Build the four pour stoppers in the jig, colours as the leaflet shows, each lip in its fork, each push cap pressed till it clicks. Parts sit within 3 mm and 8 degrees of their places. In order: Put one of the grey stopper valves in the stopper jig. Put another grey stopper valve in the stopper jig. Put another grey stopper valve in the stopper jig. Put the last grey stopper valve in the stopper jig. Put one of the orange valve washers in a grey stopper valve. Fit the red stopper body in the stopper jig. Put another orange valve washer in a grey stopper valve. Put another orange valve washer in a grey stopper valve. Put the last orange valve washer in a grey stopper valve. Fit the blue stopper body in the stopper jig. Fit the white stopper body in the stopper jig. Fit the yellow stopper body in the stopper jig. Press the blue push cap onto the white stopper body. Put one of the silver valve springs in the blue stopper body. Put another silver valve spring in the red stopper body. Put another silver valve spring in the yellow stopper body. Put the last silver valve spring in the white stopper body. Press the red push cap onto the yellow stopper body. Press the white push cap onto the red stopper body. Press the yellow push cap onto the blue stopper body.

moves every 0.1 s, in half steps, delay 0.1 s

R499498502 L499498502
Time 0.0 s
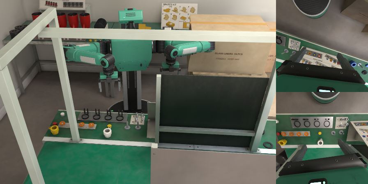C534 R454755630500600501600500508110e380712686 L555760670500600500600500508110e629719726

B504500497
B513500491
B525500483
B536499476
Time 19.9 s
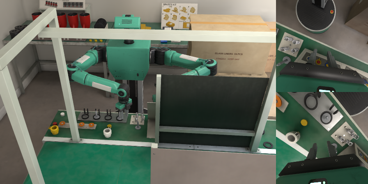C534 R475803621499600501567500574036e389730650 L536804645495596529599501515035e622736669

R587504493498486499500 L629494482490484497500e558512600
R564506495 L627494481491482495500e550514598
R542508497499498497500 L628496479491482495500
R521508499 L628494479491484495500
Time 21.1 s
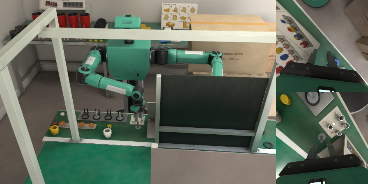C534 R499807619500600500558500582036e411734646 L627802632495600506584501554035e644745721

L631494478492486494500
L628494479494488495500
L625492482496490495500
L609494482496494495500
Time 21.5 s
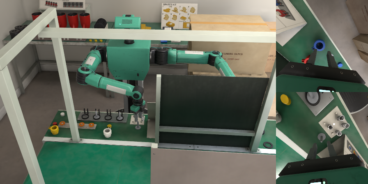C534 R498807619500600500558500582036e411734646 L656801628498600502578501562035e644745721

L592494485
L567498488
L542504493
L522506496
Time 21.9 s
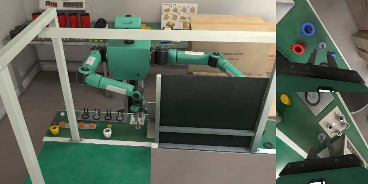C534 R498807619500600500558500582036e411734646 L674801625499600500577501564035e643744714

L508506497e497494485
L500506500e498494490
R499500502 L497504501e497498492
Le499502493
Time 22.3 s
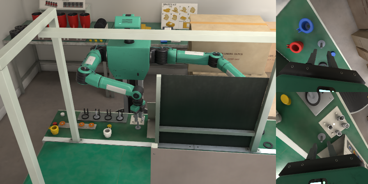C534 R498807619500600500558500582036e411733646 L676803625499600500577500564035e642743712

hold
hold
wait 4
R495498502 L495496502
hold
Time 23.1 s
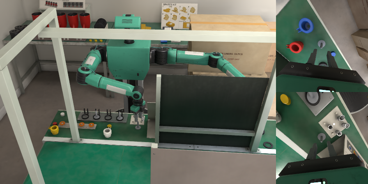C534 R499807619500600500558500582036e411734646 L676803625499600500577500564035e642743712

hold
hold
R499506502 L496508503
R496516503 L495520502
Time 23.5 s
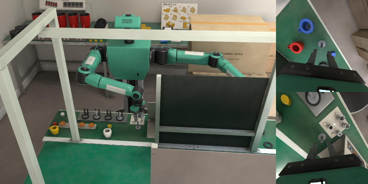C534 R498807619500600500558500582036e410734646 L675803625499600500577500564035e643743712

R495530502 L495534502501498498500
R497540501 L495546502
R499538502 L496546503
R497530501 L498540504
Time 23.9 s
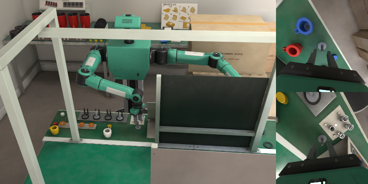C534 R498813619500600500558500582036e411737645 L675811625500600501577500564035e642744712

R499522502 L497526501
R499512502 L497514501
R499504502 L499506502
L498500504
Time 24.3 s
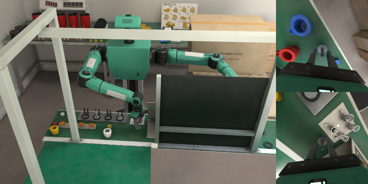C534 R498819618500600500558500582036e411740645 L675818625500600500577500564035e642745711

hold
R498498504500500500465 L499496502500500500465
L499496502
hold
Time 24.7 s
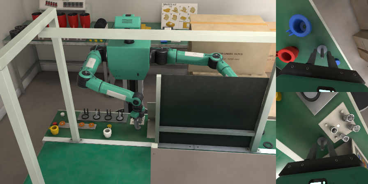C534 R498819619500600500558500582032e411741645 L675818625500600500577500564027e642745711

hold
hold
hold
R499484502 L497482501
R497466501 L496466503
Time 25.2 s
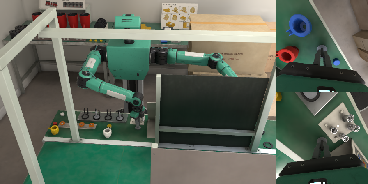C534 R498819619500600500558500582011e411741645 L675818625500600501577500564010e642745711

R496438503 L488442505
R491418504 L474424507
R469418511500504500500 L439432513500502500500
R442430520500512500500 L407450519500504500500
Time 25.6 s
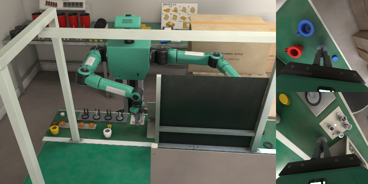C534 R497807619500600500558500582011e409734646 L672807625500600500577500564010e643744714

R409454527500524500500e416464522 L384472523500506500500
R387478536502534501500e398472530 L373486524499508502500
R376494539502540501500 L370494525501512503500
R374498538500544500500 L369496526501514503500
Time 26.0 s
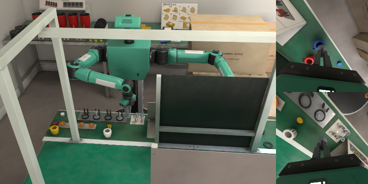C534 R479796624500600500571500571011e390726651 L648800629501600500579499561010e644744723

R374500538500546500500 L367496525502514501500
R373500540502546501500e390496564 L367496525502516501500
R371500539502546501500e394496573 L369496522501516503500
R371500539500546500500e398502582 L368496519501516503500
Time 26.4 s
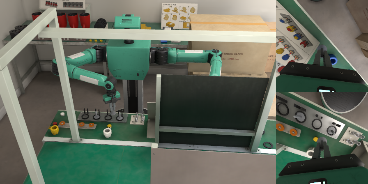C534 R451796632500600499590500543011e365725663 L620800634501600500586499552010e644744724

R373500540500546500500e400508592 L366496514499518502500
R373502540502544501500e408508599 L366496511500518500500
R379504538502540501500 L367496509502516501500
R388508534500534500500 L367496508501516503500
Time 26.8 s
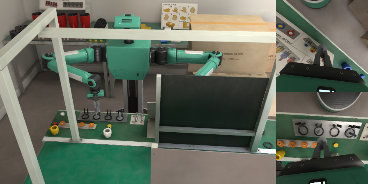C534 R424796641500600500600500510011e342726684 L591799637501600500592499540010e643744715

R409522527500522500500 L368494506501516503500
R434534522501512503500 L367496508500516500500
R462536512e490514520 L368496506500516500500e449472385
R484530505 L369496504501516503500e439466384
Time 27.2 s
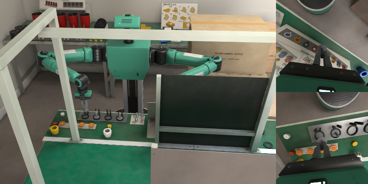C534 R404801647500600500600500491011e330731702 L562798639501600500596499529010e637744693

R496520503500500500500 L370494507499518502500e427478385
R501512503 L372496508500518500500e417490387
R501504503 L370494507500516500500e403490388
R499502502 L370494507499516502500e397488399
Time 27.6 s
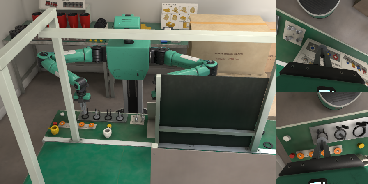C534 R402806647499600500600501491011e330733703 L533797639501600500599499516010e621738668

L370496507499516502500
L371496505501516503500
L371496505501516503500
L370494507499516502500e372496438
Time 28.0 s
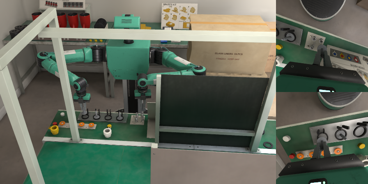C534 R402807647500600500600500491011e330733703 L507797640501600500600499505010e596736647

L373494506497512501500e370492450
L374494504499510502500e371494462
L380496505499508502500
L392496504499506502500
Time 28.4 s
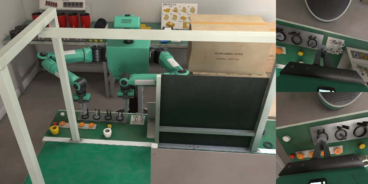C534 R402807647500600500600500491011e330733703 L478796641501600500600499495010e567735635

R504498502 L412496504
L434496502
L457496500
L475496500
